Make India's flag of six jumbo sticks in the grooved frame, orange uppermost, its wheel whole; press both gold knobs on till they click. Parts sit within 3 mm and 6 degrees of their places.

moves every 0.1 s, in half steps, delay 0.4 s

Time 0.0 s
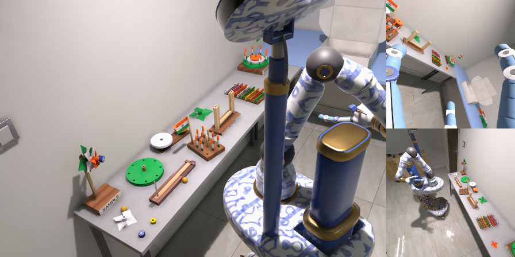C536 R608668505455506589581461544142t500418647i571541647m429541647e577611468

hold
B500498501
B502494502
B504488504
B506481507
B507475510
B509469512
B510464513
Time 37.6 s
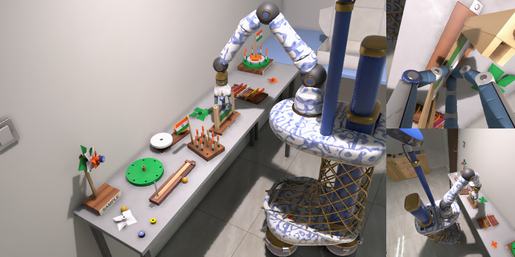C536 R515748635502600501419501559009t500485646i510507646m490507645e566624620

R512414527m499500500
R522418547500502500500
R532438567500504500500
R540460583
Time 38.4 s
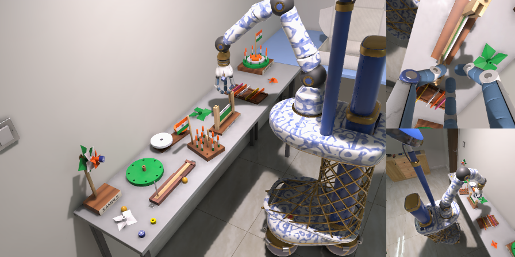C536 R521724647501600500421501561016t500484647i514508646m486508646e582615618

R542538587
R539548585503502500500
R537556581502504501500
R535560577502504501500
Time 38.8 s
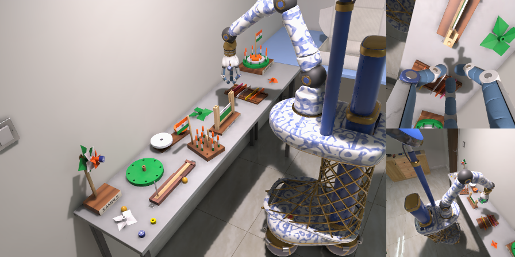C536 R531725666501600499422501562016t500484646i514508646m486508646e584617627

R536564575
R535564572502502501500
R532564567502504501500
R528564559
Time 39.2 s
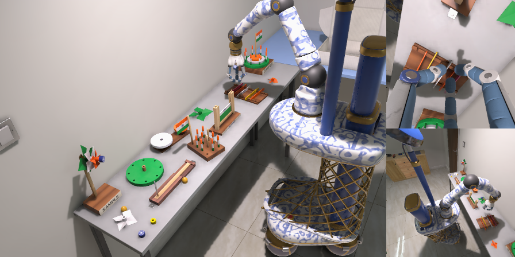C536 R540736684501600499423501564016t500484646i514508646m486508646e583624639

R520552543
R512538527502502501500
R506520512
R502506504
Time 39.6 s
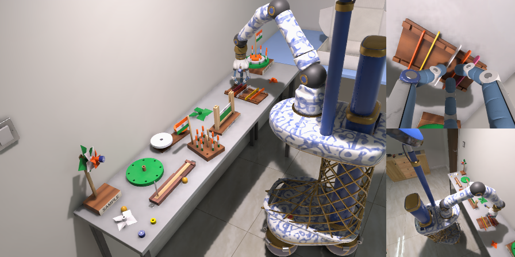C536 R547750699500600499424501565016t500484646i514508646m486508646e582634651

hold
hold
R500512500
R501524498
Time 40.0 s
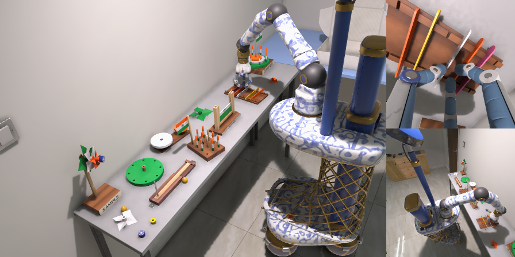C536 R550757705500600500425500566016t500484646i514508646m486508646e582638655

R501528498
R500524500
R498522499
R498518499
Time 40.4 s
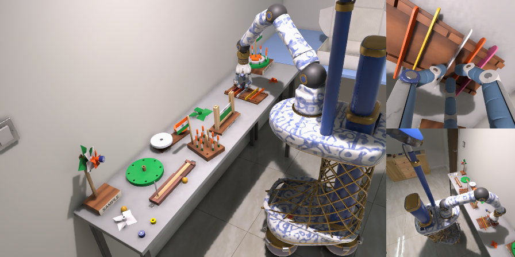C536 R550760705500600500425500566016t500484646i514508646m486508646e582640656

R500510500
R500504500
hold
hold
